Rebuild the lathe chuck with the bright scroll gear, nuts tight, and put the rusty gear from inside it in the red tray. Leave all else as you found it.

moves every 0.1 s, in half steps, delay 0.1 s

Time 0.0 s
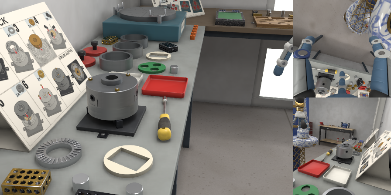C525 R591558412501600500462500407142t500418647i571541647m429541647e626469345

hold
B502498501
B508491503
B515482507
B522474510
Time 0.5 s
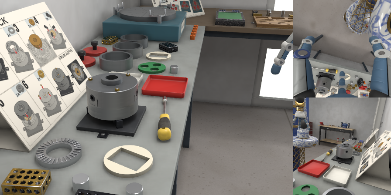C525 R590558415501600500463500407142t500418647i571541647m429541647e626469347

B528467513
B534461515
B538457517
B541454518
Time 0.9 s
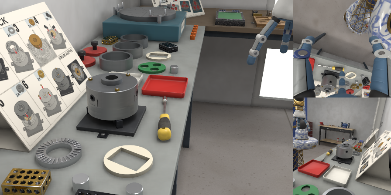C525 R580558433501600500467500406142t500418647i571541647m429541647e619469365

B542452518
B542451519
B541453518
B538457517
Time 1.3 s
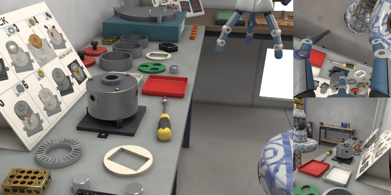C525 R565558456501600500472500404142t500418647i571541647m429541647e609469390

B533462515
B527468512
B521475509
B514483506
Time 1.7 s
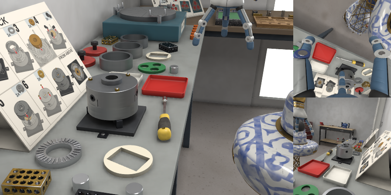C525 R554558473501600500476500403142t500418647i571541647m429541647e599469410

B507492503
hold
hold
hold
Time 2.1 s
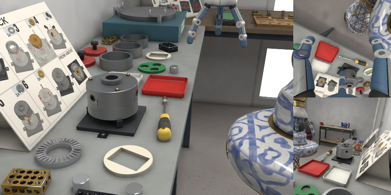C525 R551558476501600500477500403142t500418647i571541647m429541647e596469415

hold
hold
hold
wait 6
R481500494500498500500t500502500i499499500m501499500
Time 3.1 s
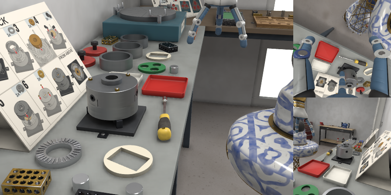C525 R551558476501600500477500403142t500418647i571541647m429541647e596469415

R460502484500496500500t500507500i494497500m506497500
R435504474500492500500t500512500i490494500m510494500
R418504468500490500500t500511500i490495500m510495500
R408504465500488502500t500508499i491495499m509495499
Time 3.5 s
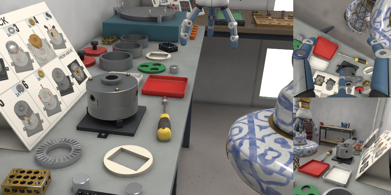C525 R543558473501600500480500402133t500426647i564537647m436537647e594469417

R404504463498488502500t500506500i491495500m509495500
R404504463498488502500t500505500i491494500m509494500
R404506463500488502500t500506500i490494500m510494500
R404506463500488502500t500507500i490494500m510494500
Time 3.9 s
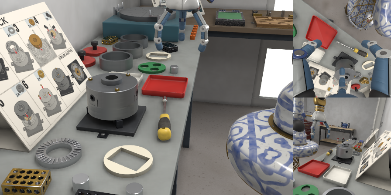C525 R522559465501600500489500401109t500435647i553531647m447531647e584470422

R402506464498488502500t500508500i490494500m510494500
R404506463498488502500t500508500i490494498m510494498
R404504463500488502500t500508500i490494494m510494494
R404504463500488504500t500508500i490494490m510494490
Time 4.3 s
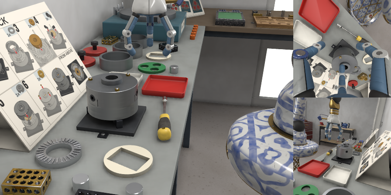C525 R498560456502600500500500400080t500446647i539522646m461522646e567474429

R404506463500488504500t500508500i489494488m511494488
R404506463500488502500t500511495i490495492m510495492
R406506465500488502500t500512490i491495496m509495496
R419504470500490502500t500511488i492495499m508495499
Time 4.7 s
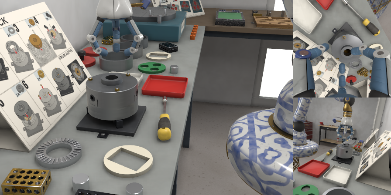C525 R480561449501600500508500400055t500456646i527515634m473515634e555480431

R435502476498492502500t500512491i490494499m510494499
R456502484t500509495i495497499m505497499
R475502492500498502500t500507498i495497499m505497499
R490500497t500505499i497498500m503498500
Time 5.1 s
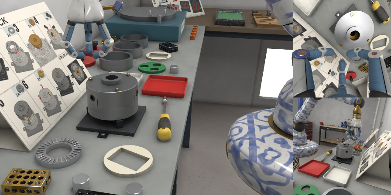C525 R465562444501600500513499401029t500472633i517510633m483510633e543487432

Rt500505500
Rt500507500m502499500
hold
Rt500505500
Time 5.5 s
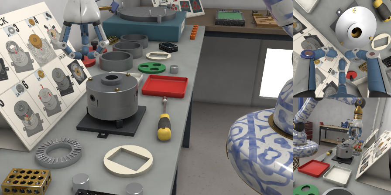C525 R464562443500600500514500401020t500478633i514508633m486508633e542488432

Rt500500499i499499500m501499500
Rt500502498i495497497m505497497
Rt500500501i499500500m501500500
Rt500503499i497499498m503499498
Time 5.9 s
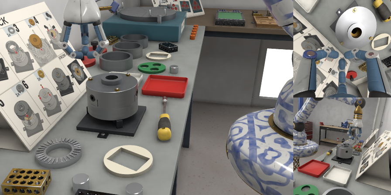C525 R464562443500600500514500401013t500483631i512506631m489506631e542488432

Rt500502501i502501501m497502501
Ri502501501m497501501
hold
R500500500500510500500
R500502502500540502500
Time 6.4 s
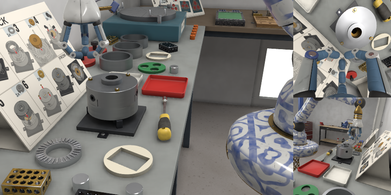C525 R464562443500600500514500401014t500485632i513507632m487507632e542488432

R500502502500568502500
R502502500500586500500
R502504500500596498500
R502504502500602500500
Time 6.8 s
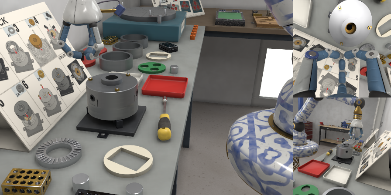C525 R464563444500600500468500405015t500485632i513507632m486507632e543487430

R502504502500602500500
R502504502498600500500
R500504502498600500500
R500504502500602500500
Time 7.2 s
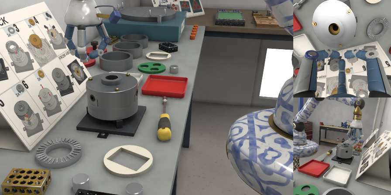C525 R464564444500600500411500455015t500485632i513507632m486507632e542487426

R502504500500602500500
R502504500500600500500
R502504502500600500500
R500506502500602500500
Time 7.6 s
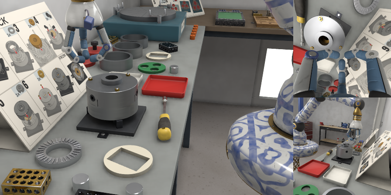C525 R465565444500600500405500531015t500485632i513507632m486507632e541488423

R500504502500602500500
R502504502500600500500
R502504502498600502500
R502504502500602502500
